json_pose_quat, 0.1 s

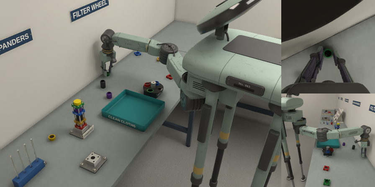R 892 -139 30, 15 -5 -99, -30 -95 0, 30. Base. Camera -209 978 899, 50 -66 -55, -80 -60 0
{"arm": {"position": [0.892, -0.139, 0.030], "rotation": [0.013, 0.985, -0.154, 0.079], "gripper": 0.030}, "base": [0.000, 0.000, 0.000]}

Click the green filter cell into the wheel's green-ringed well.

{"arm": {"position": [0.891, -0.139, 0.038], "rotation": [0.013, 0.984, -0.160, 0.082], "gripper": 0.019}}
